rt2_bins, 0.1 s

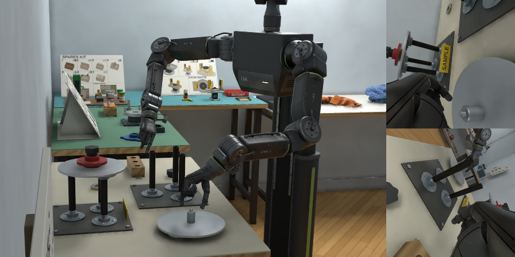R 467 -241 112, 36 -6 -93, 34 94 8, 54, tips 12 -6 104, 13 85 105, 5 36 62, -9 34 55, -18 33 50. L 630 282 80, 40 24 -88, -50 87 0, 34, tips 13 -7 104, 13 -71 105, 5 -37 63, -8 -34 55, -18 -33 50. Base. Camera 1575 1510 649, -59 -78 -21, -80 60 2

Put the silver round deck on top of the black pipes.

0 128 118 124 125 124 140 85 128 128 128 128 128 128 128 128 128 128 128 128 128 128 128 128 128 128 128 128 128 145 128 128 128 128 128 128 128 128 128 128 128 128 128 128 128 128 128 128
